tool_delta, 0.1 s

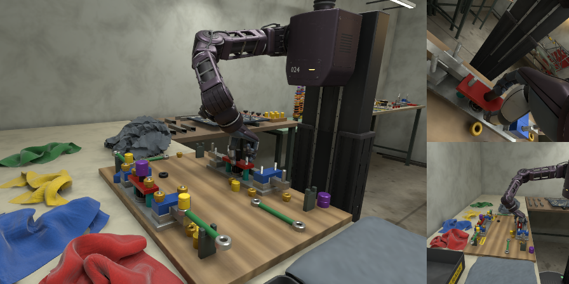R 86 237 722, 1 100 1, 83 -1 56, 40, tips 13 13 105, 20 65 105, 6 66 105, -8 33 54, -18 34 48. Base. Camera 319, 1 25 97, 100 -3 0

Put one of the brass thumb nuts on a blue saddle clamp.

R483502474501500506501t500500500i500500500m500500500r500500501l500499500 B500500500
